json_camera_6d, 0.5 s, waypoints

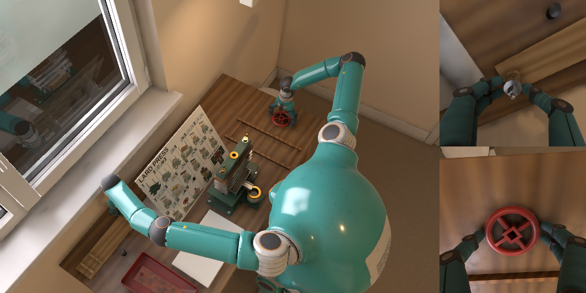R 299 -138 1868, 2 55 83, 84 44 -31, 95, tips 0 -57 146, 12 55 147, -12 56 147. L -376 260 1556, 1 55 83, -89 38 -24, 30, tips 0 24 146, 12 -23 147, -12 -23 147. Base. Camera 1511, -1 -55 -84
{"right": {"position": [0.299, -0.138, 1.868], "rotation": [0.536, -0.708, 0.460, 0.844, 0.438, -0.308], "gripper": 0.095, "thumb": [0.000, -0.057, 0.146], "index": [0.012, 0.055, 0.147], "middle": [-0.012, 0.056, 0.147]}, "left": {"position": [-0.376, 0.260, 1.556], "rotation": [0.448, 0.743, -0.497, -0.894, 0.381, -0.237], "gripper": 0.030, "thumb": [0.000, 0.024, 0.146], "index": [0.012, -0.023, 0.147], "middle": [-0.012, -0.023, 0.147]}, "base": [0.000, 0.000, 0.000]}

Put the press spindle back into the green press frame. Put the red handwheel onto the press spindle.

{"right": {"position": [0.299, -0.138, 1.868], "rotation": [0.544, -0.705, 0.456, 0.839, 0.445, -0.313], "gripper": 0.087, "thumb": [0.000, -0.056, 0.146], "index": [0.012, 0.053, 0.147], "middle": [-0.012, 0.047, 0.147]}, "left": {"position": [-0.375, 0.260, 1.556], "rotation": [0.453, 0.740, -0.497, -0.891, 0.387, -0.237], "gripper": 0.009, "thumb": [0.000, 0.014, 0.144], "index": [0.012, -0.016, 0.146], "middle": [-0.012, -0.015, 0.147]}, "base": [0.000, 0.000, 0.001]}
